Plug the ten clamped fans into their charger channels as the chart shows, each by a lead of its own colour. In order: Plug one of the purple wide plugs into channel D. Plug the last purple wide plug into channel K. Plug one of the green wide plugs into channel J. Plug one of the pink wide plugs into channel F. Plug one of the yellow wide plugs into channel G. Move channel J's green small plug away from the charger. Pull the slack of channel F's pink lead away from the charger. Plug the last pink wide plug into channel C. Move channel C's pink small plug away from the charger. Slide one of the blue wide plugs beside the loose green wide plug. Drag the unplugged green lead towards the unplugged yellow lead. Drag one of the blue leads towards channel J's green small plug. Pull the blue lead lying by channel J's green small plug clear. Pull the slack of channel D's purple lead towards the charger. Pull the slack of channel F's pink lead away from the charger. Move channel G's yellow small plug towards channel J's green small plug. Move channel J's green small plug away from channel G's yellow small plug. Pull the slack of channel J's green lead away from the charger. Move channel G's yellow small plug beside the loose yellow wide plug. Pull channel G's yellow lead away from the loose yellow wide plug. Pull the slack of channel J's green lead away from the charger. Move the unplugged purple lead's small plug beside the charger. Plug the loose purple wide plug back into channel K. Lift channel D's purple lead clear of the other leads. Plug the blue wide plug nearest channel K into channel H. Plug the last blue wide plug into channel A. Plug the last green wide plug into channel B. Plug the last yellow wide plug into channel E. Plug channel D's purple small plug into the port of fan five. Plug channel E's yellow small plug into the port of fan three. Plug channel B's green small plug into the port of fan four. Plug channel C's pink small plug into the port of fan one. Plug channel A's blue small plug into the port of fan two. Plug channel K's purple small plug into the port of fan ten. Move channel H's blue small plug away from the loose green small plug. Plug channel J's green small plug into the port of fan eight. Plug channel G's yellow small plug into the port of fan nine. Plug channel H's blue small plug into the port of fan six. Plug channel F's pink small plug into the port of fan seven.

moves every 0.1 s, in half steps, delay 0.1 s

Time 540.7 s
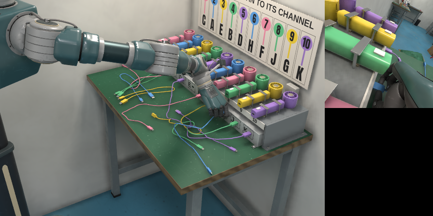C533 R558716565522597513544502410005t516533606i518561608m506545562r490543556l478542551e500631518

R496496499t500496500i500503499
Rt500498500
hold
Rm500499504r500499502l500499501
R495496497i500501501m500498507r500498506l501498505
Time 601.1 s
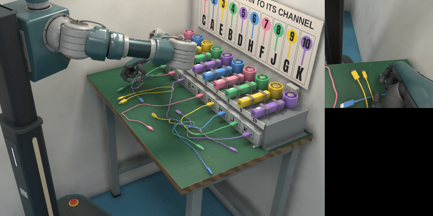C533 R469709615496598479403502525011t517529606i517566607m506544574r490540566l478539559e515641549

R467522445500564500500
R466546441499560498500
R472546454499542498500
R483522480500520500500
hold
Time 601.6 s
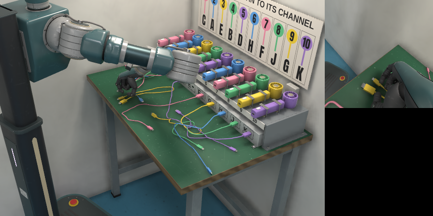C533 R462716602488598483425503566011t517529606i517566607m506544574r490540566l478539559e517642527

hold
R490504488
R482510476
R479514471
R479514473500498500500
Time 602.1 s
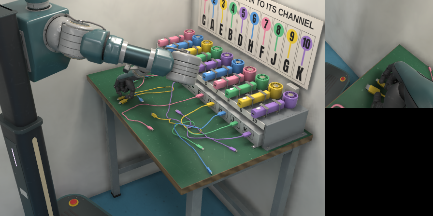C533 R460718600488598482426503567011t517529606i517566607m506544574r490540566l478539559e517642525

R482514474
R483516478
R488516487
R494514495
R498512501
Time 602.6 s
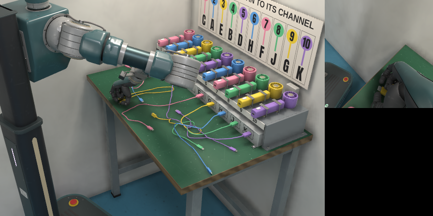C533 R457721595488598482425503566011t517529606i517566607m506544574r490540566l478539559e516644522

R501510504
R502506508
R505502511
R508500512
R510500514
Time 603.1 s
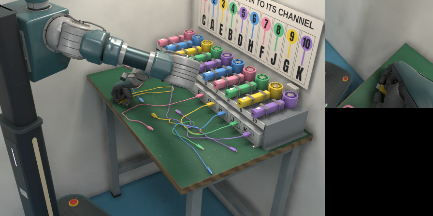C533 R458723596488598482425503566011t517529606i517566607m506544574r490540566l478539559e516645523

R510500514
R510500514e502496512
R511500515
R508500514
R505500509
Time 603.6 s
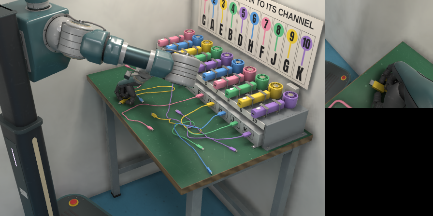C533 R461724600488598482425503566011t517529606i517566607m506544574r490540566l478539559e516644526

Ri500499501
hold
hold
hold
hold
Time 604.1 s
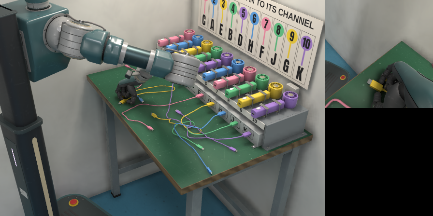C533 R462723601488598482425503566011t517529606i517565608m506544574r490540566l478539559e516644527

R498504499
R498506499
R498506499499500498500
Ri500501500
R499504498i500501501
hold
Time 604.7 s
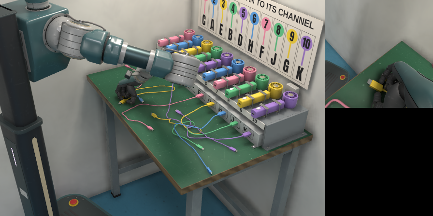C533 R462724601488598483425503566010t517529606i518565607m506544574r490540566l478539559e516645527

Rt501502500i500498501
Rt501505501i500496501
hold
Rt500503500i500496500
Ri500495501
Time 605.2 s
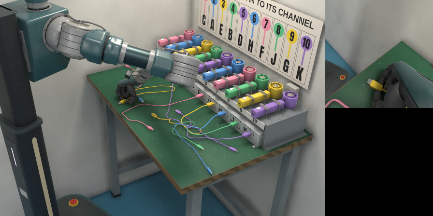C533 R462724601488598483425503566005t518533607i518562608m506544574r490540566l478539559e516644527

Rt500504497i501494497m500500499r500500499l500500499
Rt501512493i502488493m500500497r500500497l501500497
Rt503518489i504483489
Rm500500497r500500497l501501497
R498496499t502518490i503483491m500500497r500500497
